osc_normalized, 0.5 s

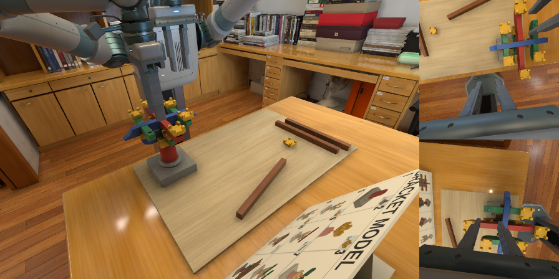R 538 -264 999, 0 -1 -100, -100 8 0, 46. L 389 -106 1057, 0 -1 -100, -2 -100 1, 35. Base. Camera 1012 -413 1223, -70 45 -56, 58 81 -7

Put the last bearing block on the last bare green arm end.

[0.185, 0.717, -0.003, 0.000, 0.000, 0.000, 0.29, 0.055, 0.576, 0.008, 0.007, 0.003, -0.001, 0.54, 0.000, 0.000, 0.000]
